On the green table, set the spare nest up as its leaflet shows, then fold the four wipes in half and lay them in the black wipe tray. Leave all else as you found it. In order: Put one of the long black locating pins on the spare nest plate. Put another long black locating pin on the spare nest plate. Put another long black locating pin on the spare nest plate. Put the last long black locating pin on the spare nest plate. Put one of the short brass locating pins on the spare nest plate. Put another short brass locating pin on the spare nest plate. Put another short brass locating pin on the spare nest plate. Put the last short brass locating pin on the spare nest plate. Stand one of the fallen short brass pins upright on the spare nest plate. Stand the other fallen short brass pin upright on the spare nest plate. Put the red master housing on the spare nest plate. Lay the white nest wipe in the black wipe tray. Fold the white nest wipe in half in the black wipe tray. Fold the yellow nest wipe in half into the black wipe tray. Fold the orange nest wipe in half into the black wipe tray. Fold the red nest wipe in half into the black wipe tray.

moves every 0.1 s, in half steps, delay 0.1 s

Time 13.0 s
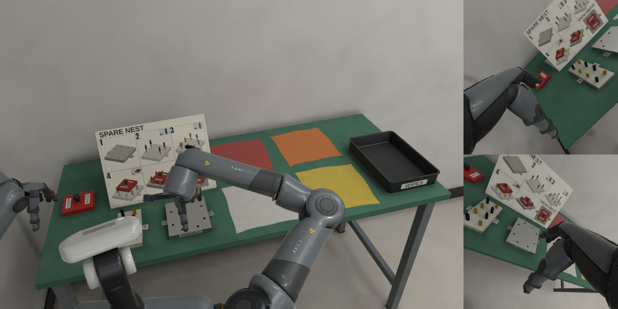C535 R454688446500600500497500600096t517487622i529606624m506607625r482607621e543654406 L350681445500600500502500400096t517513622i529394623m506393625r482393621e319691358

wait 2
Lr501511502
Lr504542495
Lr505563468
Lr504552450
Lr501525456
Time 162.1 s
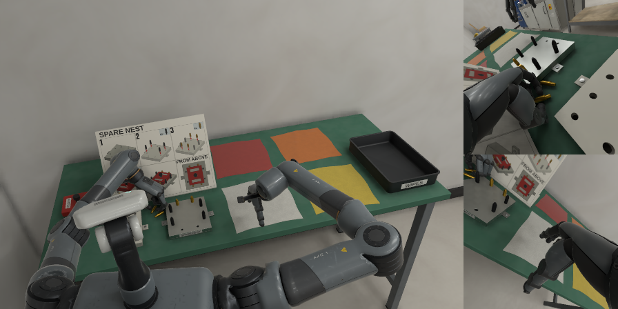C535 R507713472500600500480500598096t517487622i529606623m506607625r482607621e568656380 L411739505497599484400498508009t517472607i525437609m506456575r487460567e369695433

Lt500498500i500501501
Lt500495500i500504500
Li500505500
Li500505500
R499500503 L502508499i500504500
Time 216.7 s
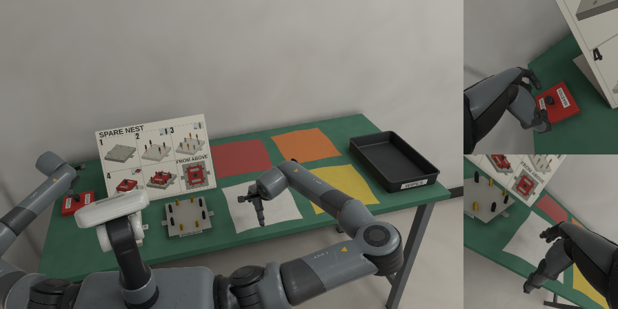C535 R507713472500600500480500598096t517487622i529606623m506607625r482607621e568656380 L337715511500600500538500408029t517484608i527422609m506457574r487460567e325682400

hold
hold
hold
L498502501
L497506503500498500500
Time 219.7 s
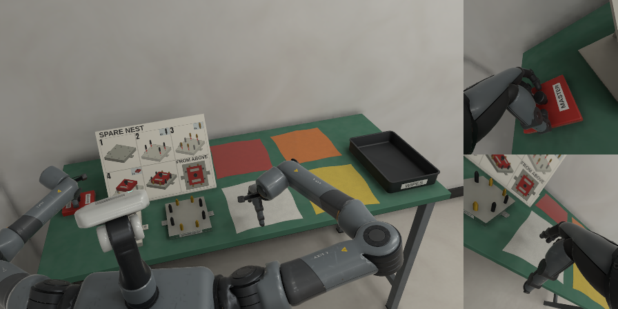C535 R507714472500600500480500598096t517487622i529606623m506607625r482607621e568656380 L334733515510599503547498412029t517484608i527422609m506456577r487460567e327689402

L498500501504500483500
L499502498506500482500
L499502498506500484500m500500499
L500502500505500487500
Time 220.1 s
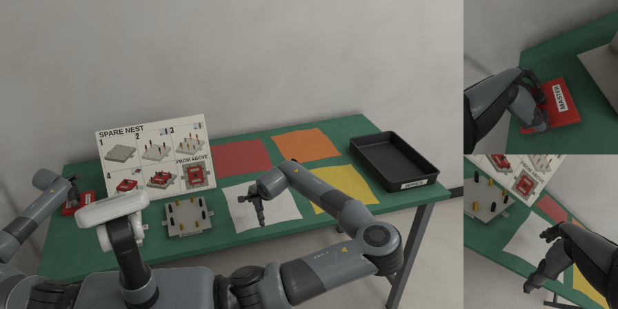C535 R507714472500600500480500598096t517487622i529606623m506607625r482607621e568656380 L334733515523597506546495411029t517484608i527422609m506456576r487460567e326690400

L498502501503498488500
L500506500
L500508500501500497500
L500506500
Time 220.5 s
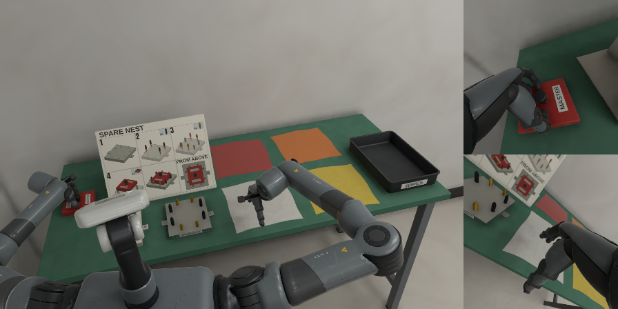C535 R507714472500600500480500598096t517487622i529606623m506607625r482607621e568656380 L334734516529595509546494412029t517484608i527422609m506456575r487460567e326691398

hold
hold
L500504500t500495500i499505501
L502504499
hold
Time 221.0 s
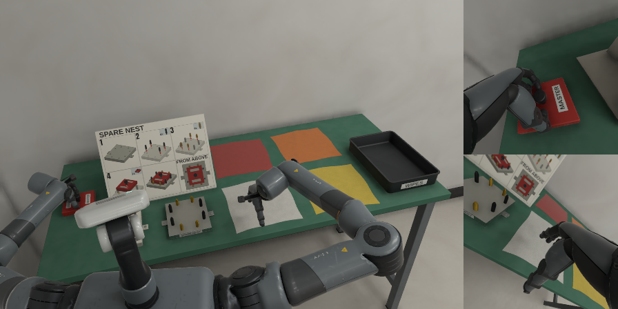C535 R507713472500600500480500598096t517487622i529606623m506607625r482607621e568656380 L334734516530595509546494412026t517482608i527425609m506456575r487460567e326691398

Lt500497500i499505500
Li499505500
L500504500t500498500i499505500
Lt500498499i500505500
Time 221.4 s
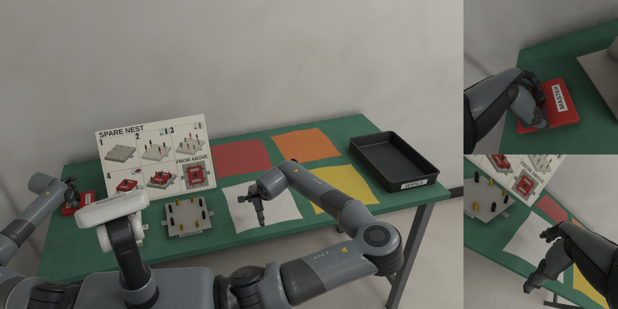C535 R507713472500600500480500598096t517487622i529606623m506607625r482607621e568656380 L334734516530595509546494412018t517478608i526432609m506456575r487460567e326691398

Lt500497500i500505500
Lt500497500i500505500
Lt500497500i500504500
Lt500496500i500504500
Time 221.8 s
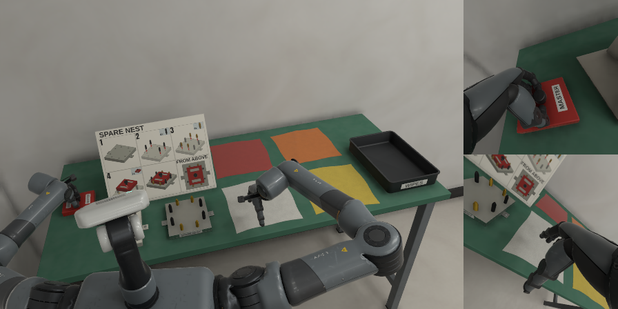C535 R507713472500600500480500598096t517487622i529606623m506607625r482607621e568656380 L334734515530595509546494412013t518475607i525437608m506456575r487460567e326691398

Li500504500
Lt500496500i500504500
Lt499496500i500499500
Lt500499499i500501499
Lt500495498i499505497m500500497r500500498
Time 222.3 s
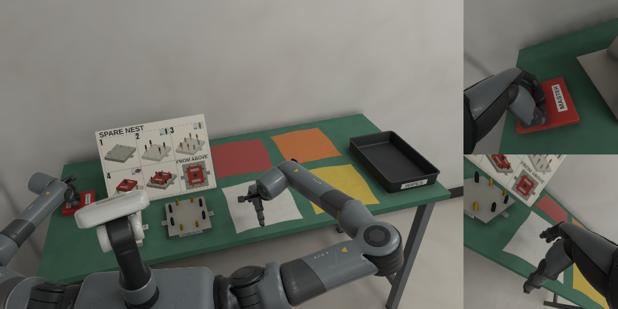C535 R507713472500600500480500598096t517487622i529606623m506607625r482607621e568656380 L334734515530595509546494412007t518471607i525439609m506456575r487460567e326691398

Lt501492497i499510495r500500497
Lt501491497i499510495m500500497
Lt501493498i499508497m500500497r500500497
Lt501494498i500506497m500500497r500500497
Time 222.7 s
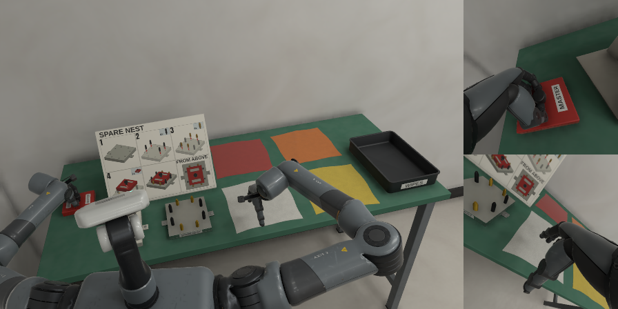C535 R507714472500600500480500598096t517487622i529606623m506607625r482607621e568656380 L334734516530595509546494412004t517469606i525442608m506456571r487460564e326691398

Lt501498500i500503499m500500497r500500497
Lm500500497r500500497
Lt500499500m500500497r500500497
Lm500500497
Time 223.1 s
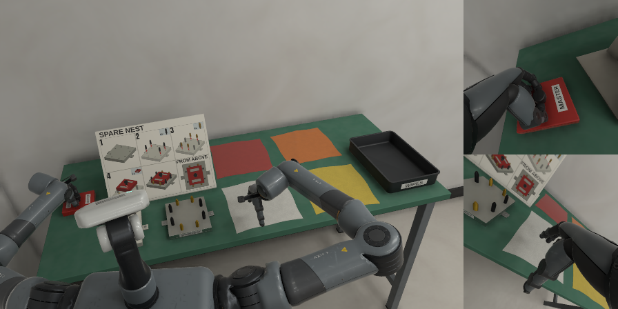C535 R507713472500600500480500598096t517487622i529606623m506607625r482607621e568656380 L334734516529595509546494412005t518469606i525441608m506456568r487460560e326691398

Lt501497499i500504498m500500497r500499498
L500498500t501496499i500505498m500500497
L500492500t501495498i500506497m500499498r500499499
L500486500t500498500i500503499r500499499
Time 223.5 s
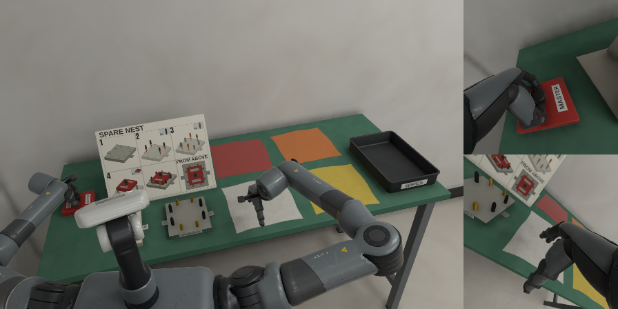C535 R507714472500600500480500598096t517487622i529606623m506607625r482607621e568656380 L334734516530595509546494412005t518470607i525442608m506456564r487459558e326691398

L500478500r500499499
L502474499t501497499i500505498r500499499
L501472497t501495498i500506496r500499499
L500474500t501494498i499507496
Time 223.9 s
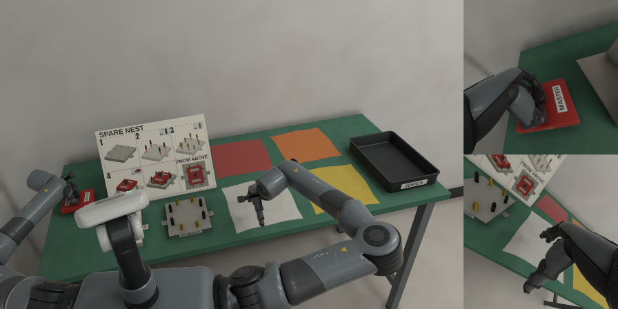C535 R507714472500600500480500598096t517487622i529606623m506607625r482607621e568656380 L334730516530595509546494412005t517470607i525442609m506455563r487458557e326690398

L500478500t501493497i499508495
L500486500t501492497
Lt502492497
Lt502489497i499511495
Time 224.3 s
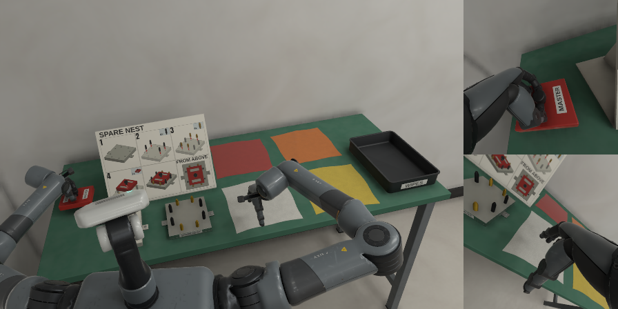C535 R507714472500600500480500598096t517487622i529606623m506607625r482607621e568656380 L334727516530595509546494412004t516469606i525442608m506455563r486457556e326688399

hold
hold
L501496497
L502494495500502500500
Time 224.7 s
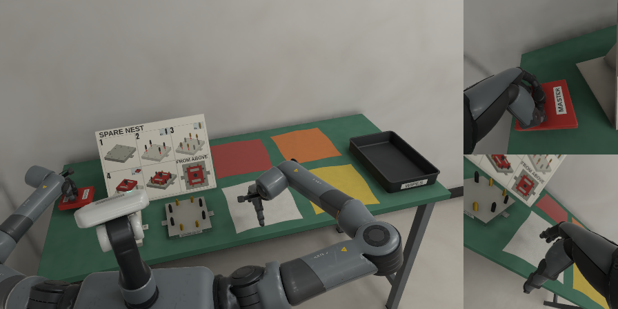C535 R507714472500600500480500598096t517487622i529606623m506607625r482607621e568656380 L334727516530595509546494412003t516468607i525442609m506455563r486457556e326688399

L502490490500504500500
L503488486500504500500
L506484482500504500500
L507482480501506502500t503490496i499512493
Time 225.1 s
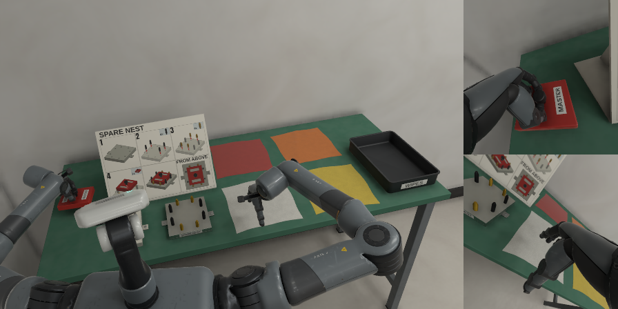C535 R507714472500600500480500598096t517487622i529606623m506607625r482607621e568656380 L335725513530595508544494410003t516468607i525442609m506455563r486457556e325688397

L508480477501508502500
L511476474502508499500
L514474470502510499500e487474469
L516476467501512502500e488472471
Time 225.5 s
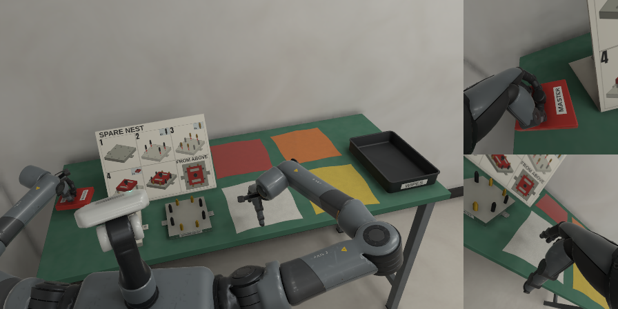C535 R507713472500600500480500598096t517487622i529606623m506607625r482607621e568656380 L337721507530595507538495407003t516468607i525442609m506455563r486457556e321683391

L522474465501514502500e489472468
L530478463500516500500
L539480464500520500500
L547484463500522500500
